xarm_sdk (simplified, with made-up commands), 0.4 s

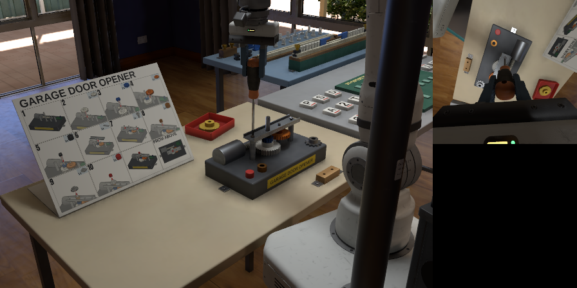R 457 37 295, 1 0 -100, 74 67 1, 31. Base. Camera -491 636 645, 80 -41 -44, -47 -88 -3
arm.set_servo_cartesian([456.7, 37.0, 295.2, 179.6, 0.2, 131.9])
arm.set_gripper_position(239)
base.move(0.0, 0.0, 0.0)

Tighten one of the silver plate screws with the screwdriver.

arm.set_servo_cartesian([456.0, 35.4, 294.9, 179.7, 0.2, 184.1])
arm.set_gripper_position(167)
